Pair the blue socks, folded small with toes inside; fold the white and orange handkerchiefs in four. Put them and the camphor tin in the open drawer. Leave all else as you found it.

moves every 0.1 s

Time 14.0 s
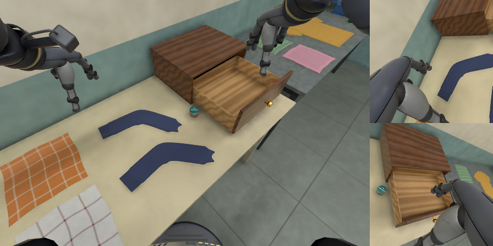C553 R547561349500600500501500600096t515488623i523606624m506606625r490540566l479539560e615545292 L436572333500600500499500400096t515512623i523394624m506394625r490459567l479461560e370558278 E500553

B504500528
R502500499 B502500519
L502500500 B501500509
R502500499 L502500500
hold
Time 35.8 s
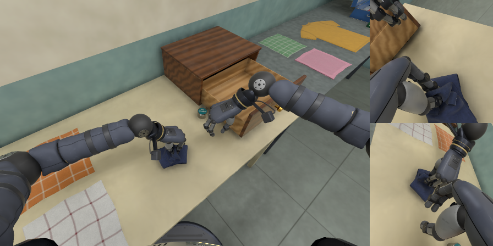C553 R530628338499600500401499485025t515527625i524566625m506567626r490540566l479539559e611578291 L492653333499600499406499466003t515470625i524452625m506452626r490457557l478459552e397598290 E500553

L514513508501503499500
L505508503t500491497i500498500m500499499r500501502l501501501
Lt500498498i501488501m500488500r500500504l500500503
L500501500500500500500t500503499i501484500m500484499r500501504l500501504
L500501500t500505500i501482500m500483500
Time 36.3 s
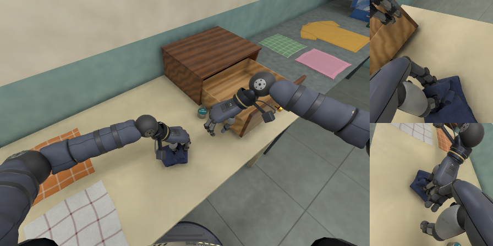C553 R531629338500600500401500485025t515527625i524566625m506567626r490540566l479539559e611578291 L495656334500600500405500468015t515470624i524441625m506440625r490458561l478459556e402600292 E500553

Lt500506500i500488499r500500502l500501502
Lt500503500i499495500m500495500r500500502l500500502
Lt500501500r500500502
Lm500501500r500500502l500500502
hold
Lr500501501
Lr500501501l501501501
hold
Lr500501501
L500499500
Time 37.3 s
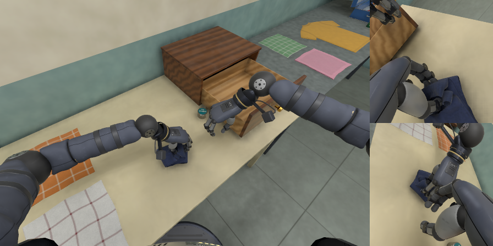C553 R531628338500600500401500485025t515527625i524566625m506567626r490540566l479539559e611578291 L495657334500600500405500468026t515474624i523433625m507433625r490460565l479461560e402600292 E500553

L501498500
L501496500
L502493500
L502489501
L502483500
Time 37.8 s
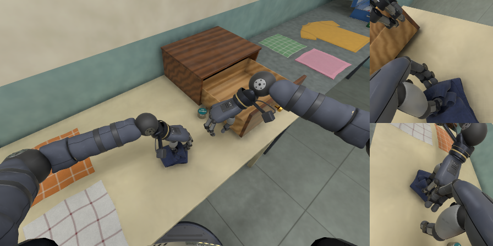C553 R531629338500600500401500485025t515527625i524566625m506567626r490540566l479539559e611578291 L496653334500600500405500468026t515474624i523433625m507433625r490460566l479461560e402599293 E500553

L501476500
R498500499500502500500 L496469500500499500500
R496500499500504500500t500497500i500504500m500503500 L492466499500497500500t500504500i500496500m500495500
R491501499500508500500t500488500i500512500m500512500 L486473498500494500500t500513500i500487500m500487500
R487501498500513500500t500484500i500516500m500515500 L481484499500491500500t500515500i500485500m500485500e483490493
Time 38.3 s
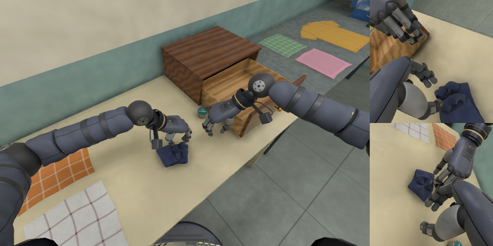C553 R529629338500600500400500492033t515523625i524571625m506571626r490540566l479539559e611578291 L492638334500600500407500463035t515478624i523428625m507428625r490460566l479461560e397594294 E500553

R485501497500517500500 L478494499500489500500e481492489
R484502497500518500500 L477498500500488500500
R483502498500518500500 L477499499500488500500
R483501498500518500500 L476498499500488500500
R483501498500518500500e497500503 L476499500500487500500
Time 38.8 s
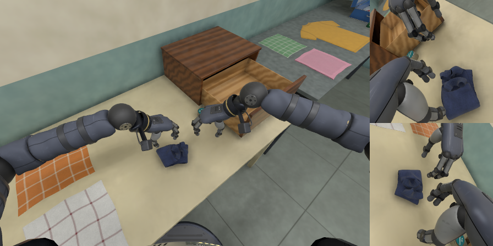C553 R520630337500600500403500524057t515511625i524583625m506582626r490540566l479539559e611579291 L480636334500600500417500444057t515489624i523417625m507417625r490460566l479461560e387591286 E500553

R483502497500518500500 L476499500500487500500
R483502497501518500500 L477498500500488500500
R483502497500519500500 L477499499500488500500
R483501498500519501500 L476499500500488500500
R483502498500518501500 L476499499500488500500
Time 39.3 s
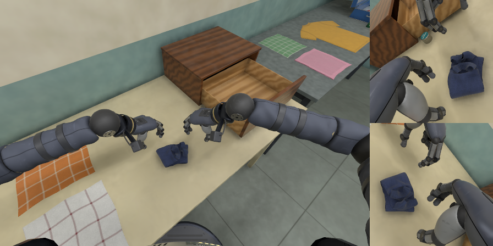C553 R511631336500600500417500556057t515511625i524583625m506582626r490540566l479539559e606583293 L467636334501600500433501426057t515489624i523417625m507417625r490460566l479461560e380589278 E500553

R483502497500518500500 L477498500500487500500
R483502497500519500500 L477499500500487500500
R483501498501519500500 L476499500500488500500
R483501498501518500500 L476499499500488500500
R483502498500518500500e475512509 L477498499500487500500
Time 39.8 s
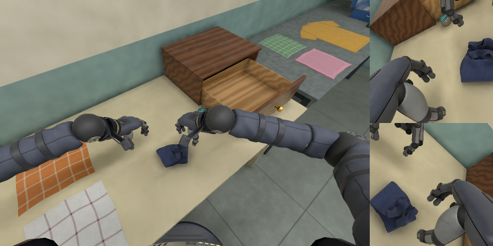C553 R501632335499600501441499580057t515511625i524583625m506582626r490540566l479539559e595591297 L454635334501600501452501412057t515489624i523417625m507417625r490460566l479461560e373585270 E500553

R483502497500518500500 L477499499500487500500
R483502498500518500500 L477499500500488500500
R483502497500518500500 L476498500500488501500
R483501497500518500500 L476498500500488501500
R484502497501518500500 L477499500500488500500
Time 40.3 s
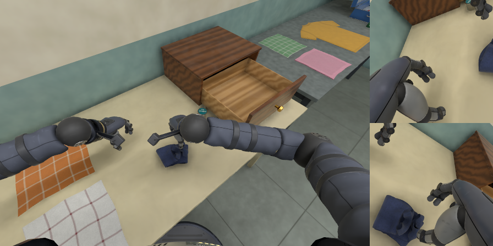C553 R492633334499600501471499596057t515511625i524583625m506582626r490540566l479539559e580598301 L441634334500600501474501403057t515489624i523417625m507417625r490460566l479461560e369581263 E500553

R484502498501518499500 L478499499500488500500
R485502498500516499500 L479499499500489500500
R488501498500512500500 L484499500500491500500
R493501499500507500500e487501502 L491499500500494500500
R498500500500503500500 L496500500
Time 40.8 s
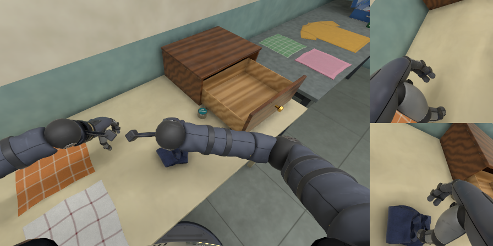C553 R485633333500600501497499600057t515511625i524583625m506582626r490540566l479539559e566602302 L432634334501600501492501400057t515489624i523417625m507417625r490460566l479461560e366577259 E500553

R500500500500501500500
hold
hold
B500500501
B498500507
B494500518
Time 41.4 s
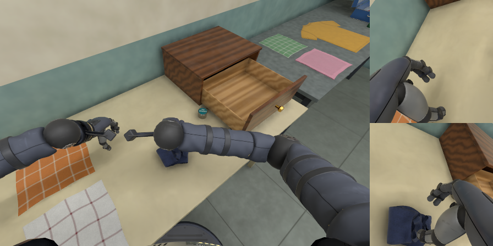C553 R485633333500600501498499600057t515511625i524583625m506582626r490540566l479539559e565601302 L431634334500600501492501400057t515489624i523417625m507417625r490460566l479461560e366577258 E500553

R500499499 L500499499 B490500532
L499499497 B486499545
R498499498 L498499497 B483499555
B480499563
B478499569
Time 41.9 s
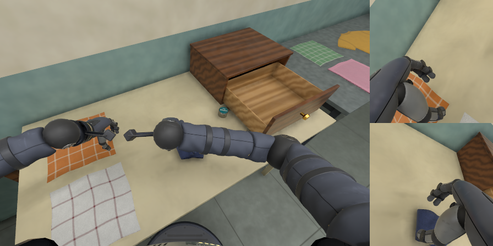C553 R485633333500600501497499600057t515511625i524583625m506582626r490540566l479539559e565602302 L431634334500600501492501400057t515489624i523417625m507417625r490460566l479461560e366577258 E500553

R500499499 B477498574
B476498576
B476498574
B477498570
B479499566
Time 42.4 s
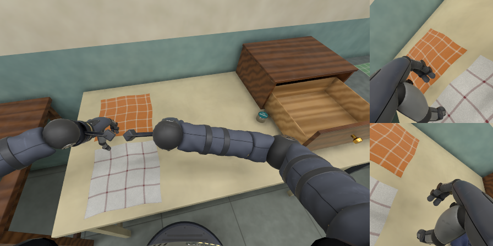C552 R485633333500600501498499600057t515511625i524583625m506582626r490540566l479539559e565602302 L431634334501600501492501400057t515489624i523417625m507417625r490460566l479461560e366576259 E500553

B482499558
B485499550
R501501501 B488499540
B491499527
R502500501 L501500501 B495500513
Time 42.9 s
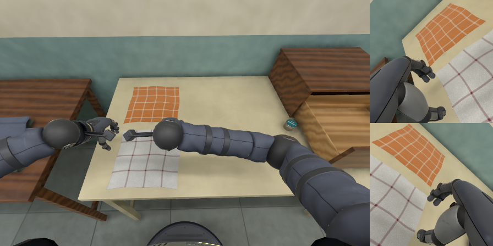C552 R485633333500600502498498600057t515511625i524583625m506582626r490540566l479539559e565602302 L431633334501600501492501400057t515489624i523417625m507417625r490460566l479461560e366576259 E500553

R503500501 L502500502
hold
hold
L500500499
hold
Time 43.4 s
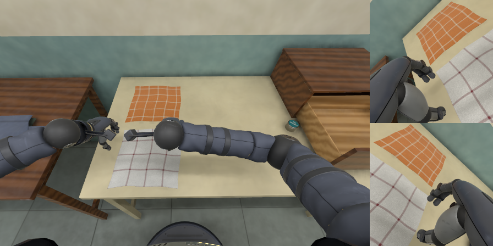C553 R485633333500600501498499600057t515511625i524583625m506582626r490540566l479539559e565601302 L431634334500600501492501400057t515489624i523417625m507417625r490460566l479461560e366577258 E500553

hold
hold
R501501501 L501501501
R501506500 L501506501
R501512500 L501512500
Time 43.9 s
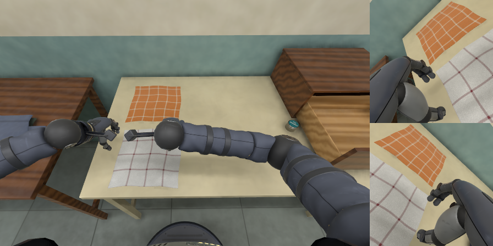C553 R485634333500600501497499600057t515511625i524583625m506582626r490540566l479539559e566602301 L431635334500600501492501400057t515489624i523417625m507417625r490460566l479461560e366577259 E500553

R502523501 L502522501
R503532502500501500500 L502531503
R502535501 L503534503500501500500
R501531501e503508492 L502531502
R501523500e503504496 L501523500
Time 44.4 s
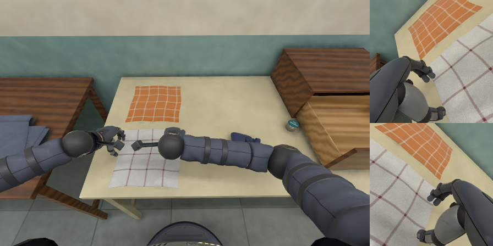C553 R486650333500600501498499600057t515511625i524583625m506582626r490540566l479539559e567607297 L433650335500600501491501400057t515489624i523417625m507417625r490460566l479461560e369585259 E500553

R501513500 L500513500
R501506499 L500505500
hold
hold
hold
R501503499 L501504499
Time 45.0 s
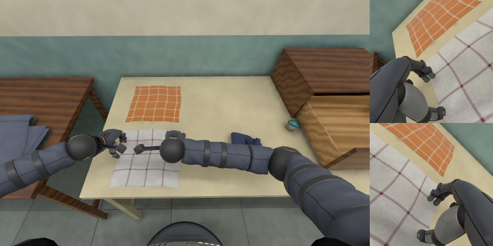C553 R487653333500600501498499600057t515511625i524583625m506582626r490540566l479539559e568608296 L433653335500600501491501400057t515489624i523417625m507417625r490460566l479461560e370587259 E500553

R502507499 L502508497
R503513498 L503513496
R504516497 L504517496
R503517497 L503517497
R501515499500501500500 L502514498
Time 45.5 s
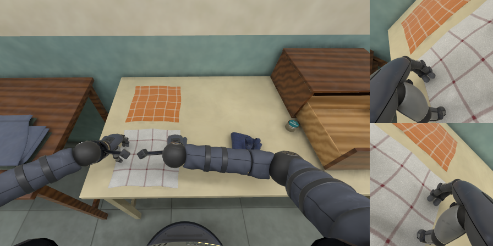C553 R488660332500600501498499600057t515511625i524583625m506582626r490540566l479539559e569610294 L434660334500600501491501400057t515489624i523417625m507417625r490460566l479461560e372590258 E500553

R500510500 L501509499
R500505499 L500505500
hold
hold
hold
R500504500t500506500i500495500m500495500 L499503500t500493500i500505500m500505500
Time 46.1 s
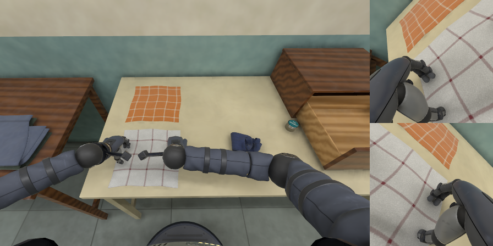C552 R488662333500600501499499600057t515511625i524583625m506582626r490540566l479539559e568611293 L434663334500600501491501400057t515490624i523417625m507417625r490460566l479461560e372592259 E500553

hold
Ri500495500m500495500 Li500505500m500505500
Ri500495500m500495500 Li500505500m500505500
Rt501505500i500495500m500495500 Lt500495500i500505500m500505500
Rt501500500i500495500m500494500 Li500505500m500505500
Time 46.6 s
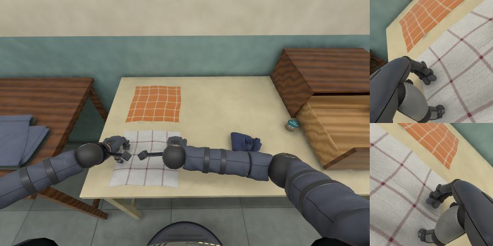C552 R488662333500600501499499600047t514513625i524575625m506575626r490540566l479539559e568611294 L434663334500600501491501400046t515486624i523425625m507425625r490460566l479461560e372592259 E500553

Ri500495500m500495500 Li500505500m500505500
Ri500495500m500495500 Lt501495500i500505500m500505500
Ri500495500m500495500 Li500505500m500505500
R501504500i500495500m500495500 Lt501500500i500505500m500505500
Ri500495500m500495500 Li500505500m500505500
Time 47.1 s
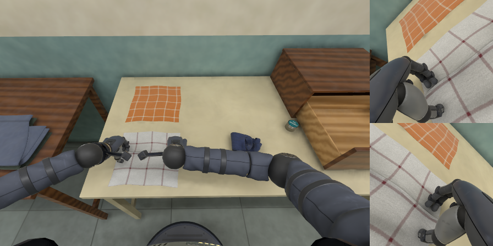C552 R488662333500600501499499600040t514512624i524567625m506567625r490540566l479539559e568611293 L434663334500600501491501400037t515484624i524432625m507432625r490460566l479461560e372592259 E500553

Ri500495500m500495500 Li500505500m500505500
Ri500495500m500495500 Li500505500m500505500
Ri500495500m500495500 Li500505500m500505500
Ri500494500m500495500 Li500506500m500505500
Ri500494500m500495500 Li500506500m500505500
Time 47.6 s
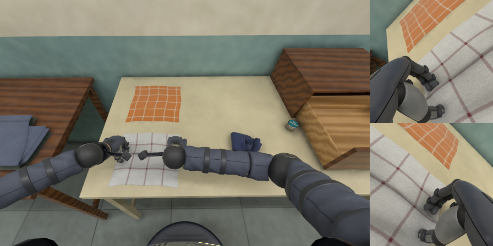C552 R488662333500600501499499600032t514512624i524560626m506560625r490540566l479539559e568611293 L434662334500600501491501400031t515486624i524439626m507440625r490460566l479461560e372592259 E500553

Ri500494500m500495500 Li500506500m500505500
Ri500494500m500495500 Li500506500m500505500
Ri500494500m500495500 Li500506500m500505500
Ri500494499m500495500 Li500507499m500506500
Ri499494499m500494500 Li500507499m500506500
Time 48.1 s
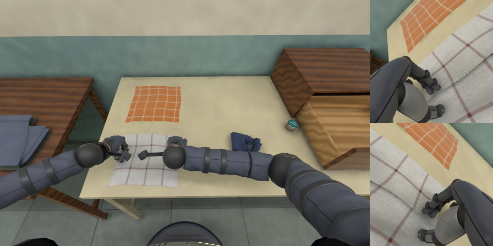C552 R488662333500600501499499600024t515512625i524551626m506552625r490540566l479539559e568611293 L434662334500600502491502400022t515486624i524448626m507447626r490460566l479461560e372592259 E500553

Rm500495500 Lm500506500
Rt501510499m500499499 Lt500492500i499501500m500501499
Rt501515499i499497499m500498498r500500497l500501498 Lt500486499i499503499m499503498r500499498l500500498
Ri500498499l501500497 Lt501486499m499503498r500500497l501500497
Rt501511499m500497499l501500497 Lt501489499i499503499r500500497
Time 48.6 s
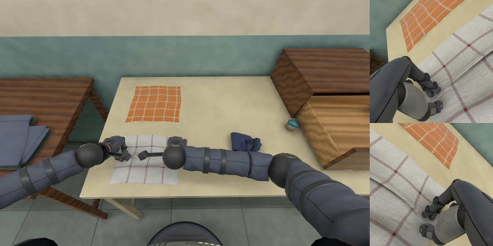C552 R488662332500600501499499600008t515522624i523544624m506547624r490540564l479539557e568611293 L434663334500600501491501400006t515476624i523455624m506454624r490460564l479461558e372592259 E500553

Rt500508499m500497500r500500497l501500498 Lt501493499i499502499m500503500r500500497l501500497
Rl500500498 Lt500494499r500500497
Rm499498500r500500497l500500498 Lr500500497l500500498
Rt500504500r499500497l500500498 Lr500500497l500500498
Rl500501498 Lr500499498l500499498
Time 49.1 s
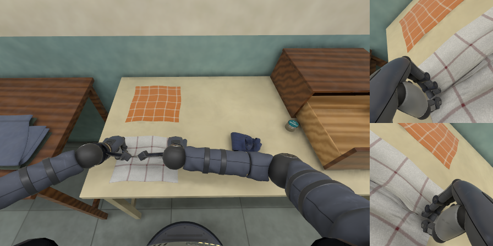C552 R488663332500600501499499600000t515529623i523544623m506544624r490540560l479539554e568611293 L434663334500600501491501400001t515471623i523455624m506456624r490460560l479461554e372592259 E500553

Rr500501498 Lt500495500
R501502501t501503499l500501499 L500501501r499499499l500499499
R501500501l500501499 L500499501r499499499l500499499
R501497501r499501499 L499496501
R500492500 L499492500r500499499
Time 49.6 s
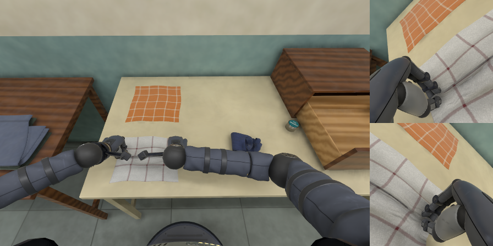C553 R488662332500600501499499600000t516530623i523544623m505544624r490541558l478541552e569611293 L434661333500600501491501400000t515470624i523455624m506456624r490459558l478459552e372591258 E500553

R500489499t500502500 L500490499r500499499
R500491499r500501500 L500491500
R500495500 L500494500
R500498501
hold
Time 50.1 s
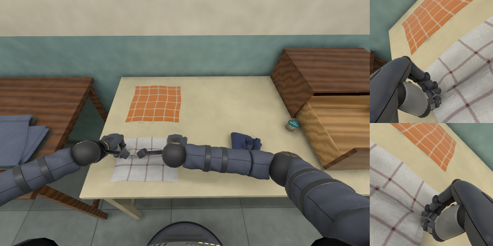C553 R488658332500600501499499600000t516530623i523544623m505544624r490542558l478541552e569610294 L434658333500600501491501400000t515470624i523455624m506456624r490458557l478459552e371590258 E500553

L500500500
hold
R500496500e501496504 L500496500
R500490499499500501500 L500490499
R500479498498500501500 L500479498499500500500
R501467496497500501500 L500467496497500499500
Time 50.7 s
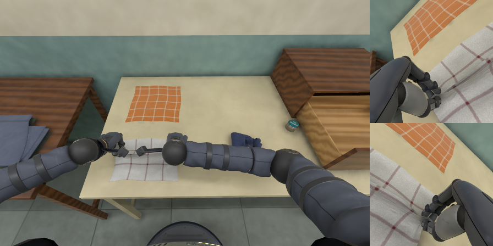C553 R488654332499600500499500600000t516530623i523544623m505544624r490542558l478541552e569608295 L434654333500600500491500400000t515470624i523455624m506456624r490458557l478459552e370587258 E500553

R501456495497500501500 L500457495496500498500e490475503
R500452495496500502500 L500452495496500498500
R500457496496500501500e497485513 L500456496496500499500
R500466499496500501500 L500466499496501499500
R500481507495500501500 L500482506495501499500
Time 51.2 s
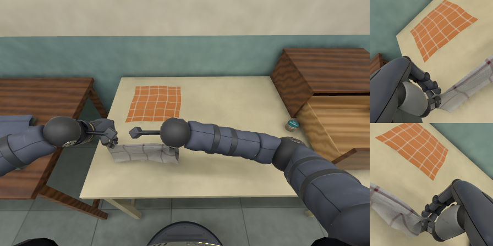C552 R488631330496600494499506600000t516530623i523544623m505544624r490542558l478541552e568602301 L434631331503600494491494401000t515470624i523455624m506456624r490458557l478459552e366576260 E500553

R500500515493500500500 L500500515493500500500
R501515524491500500500 L501515525490500501500
R501525532489500500500 L501524533489500501500
R501529538490500500500 L502529538490500501500
R501530540492500500500 L502530539492500501500
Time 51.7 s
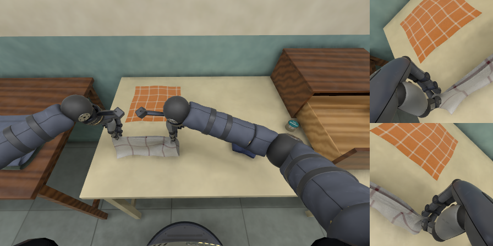C553 R488639343496597477499523597000t516530623i523544623m505544624r490542558l478541552e566600303 L434639344502597476491477403000t515470624i523455624m506456624r490458557l478459552e375585273 E500553

R501530539494500500500 L501530539494500501500
R501530537495500500500 L500529537495500500500
R501528535496500500500 L501528534496500500500
R501526532497500500500 L501526532498499501500
R501523527 L501522527499499501500
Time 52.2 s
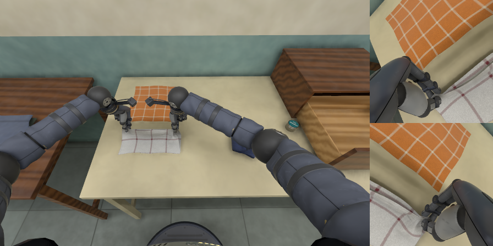C553 R489654362496594466499534594000t516530623i523544623m505544624r490542558l478541552e555598305 L435654363501594466491467406000t515470624i523455624m506456624r490458557l478459552e391593288 E500553

R501518521500500500500 L500518521499500501500
R500512515 L500512515
R500508510 L500508509
R500505505i500501501m501501500l500500501 L499504505i501500500m500500499r500500501
Rt500501500i501508502m501508501r500500502l500500502 L500502502t500498500i501493502m500492501r500500503l501501502
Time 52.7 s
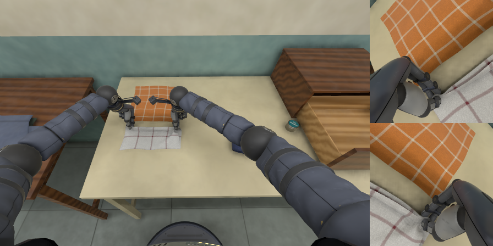C553 R490661369496594466499534594000t516531623i523545624m506544624r490542558l478541552e549597306 L436661371501594465492465407000t515470624i523455624m506455624r490458557l478459552e398595293 E500553

R500501500t499500501i501513502m501516502r500498506l500499503 L500501500t500499500i502483503m500484501r500501504l501502506
Ri502516501m500517501r500499504l501498506 Lt500501500i500487501m500483501r500502507l500501504
Ri501514501 Li500486501
Ri500508500r500500502l501499504 Li499494499l500500502
Rm500502500 Lr500500502
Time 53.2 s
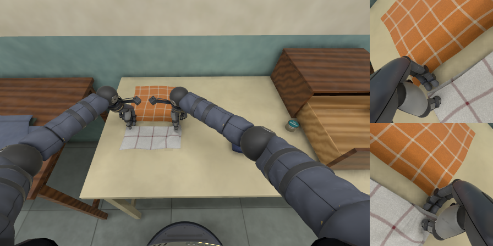C553 R489661370496594466499534594017t515531624i525563626m506562625r490541563l479539559e548597306 L435661371501594466492466406017t515469624i524437626m506437625r490460565l478460557e398595293 E500553

Rr500500502l500500501
Rr500500502 Ll500500502
R500499501e501495504 L500499501l500500501
R500497504r500499501e500492506 L500497504
R501490508e500489507 L501491508e501493506
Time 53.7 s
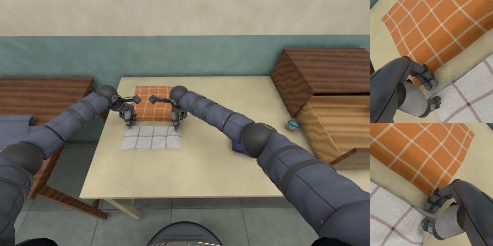C553 R489660371496594466499534594018t515531624i524563626m506563625r490540566l479539560e549595307 L436660372501594466492466406018t515470624i523436625m506437625r490460566l478461559e399595294 E500553

R500483510501500500500e500487507 L501483511502500500500
R500476509503498500500e506488506 L501475510504501499500
R499471504506496500500t500499500i500501500e513492505 L502471506505504499500t500502500i500498500m500498500
R496475498506492500500t500491500i500509500m500509500e514495503 L504475502506508499500t500510500i500490500m500489500
R493485492505487500500t500483500i500517500m500517500 L507484500505512499500t500518500i500482500m500481500
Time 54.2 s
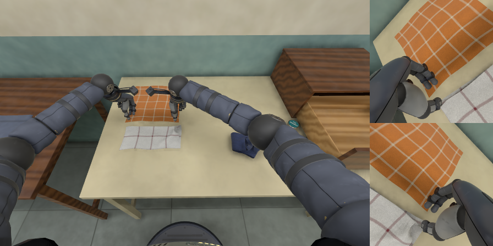C552 R488648373499596473490526596027t515526624i524568626m506568625r490540566l479539560e552590310 L437648376499596474483474405029t515475624i523431625m506431625r490460566l478461559e396590295 E500553

R491494489504484500500t500480500i500520500m500520500 L508493498504516499500t500519500i500481500m500481500
R490498488504483500500m500514500 L510498498503518499500
R490499487503482500500 L509499498503518498500
R490499486503482501500 L509499498503517498500
R490498486503482501500 L509499498503517498500
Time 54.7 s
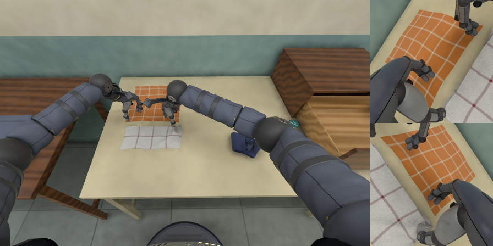C553 R483647366506598481459520589061t515509624i524585626m506585625r490540566l479539560e557591309 L442646375494598480453480414061t515491624i523415625m506415625r490460566l478461559e395590294 E500553

R491499487503482501500 L509499497503518498500
R491499487503482501500 L509499497503518497500
R491499487503482502500 L509499498502517497500
R490499487503482502500 L509499498502517497500
R491499487503483502500e506499500 L509498498502518497500
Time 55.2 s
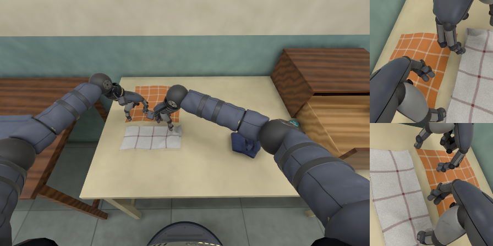C553 R478646360509599490431513571061t515509624i524585626m506585625r490540566l479539560e560593308 L446646374494599487426487434061t515491624i523415625m506415625r490460566l478461559e396591295 E500553

R491499486503483502500 L509499497502518497500
R491498487503482502500 L508499498502518497500
R491499487502482503500 L509499498502518497500
R491499487502482503500 L509498498501517497500
R491499487502483503500 L508498498501517497500
